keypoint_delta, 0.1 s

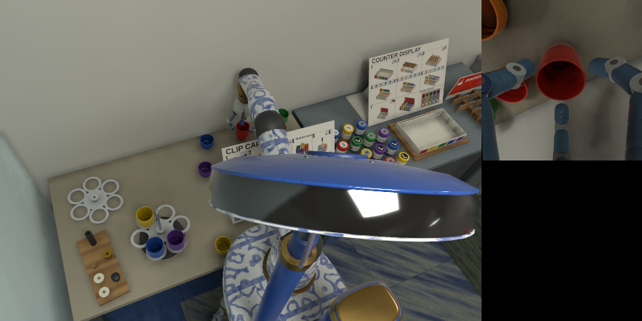R 96 1217 1034, 0 100 0, -78 0 62, 64, tips 0 -39 147, 35 20 146, -35 20 147. Base. Camera 1298, 6 82 57, 100 -7 0

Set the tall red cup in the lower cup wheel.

R500511500494500506506500495t500505500i496498500m504498500 B500500500
